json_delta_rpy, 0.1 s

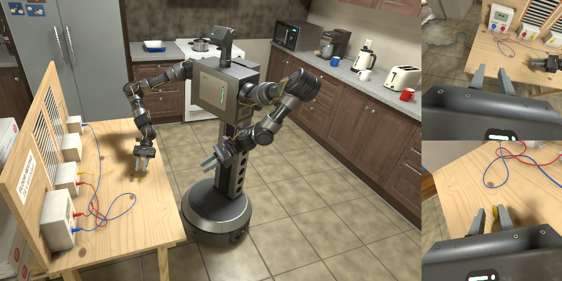R 607 -22 61, 63 54 -56, 65 -76 0, 30. L 511 351 264, 77 -36 -52, -43 -90 0, 30. Base. Camera 1116 960 976, -60 -58 -56, -72 69 6

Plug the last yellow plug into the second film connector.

{"right": {"position": {"x": 2.1, "y": 1.1, "z": -3.7}}}
